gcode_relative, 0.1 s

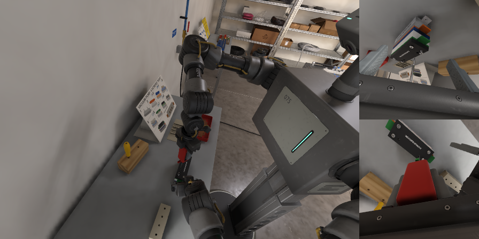R 446 -56 260, -1 0 -100, -55 84 0, 42. L 438 30 146, 7 -58 -81, 99 13 0, 110. Base. Camera 558 360 862, -11 -72 -68, -99 5 11

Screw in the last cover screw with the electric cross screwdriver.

T1 G91 G1 X2.3 Y3.2 Z-1.7 A0.0 B0.0 C0.0 S31.9
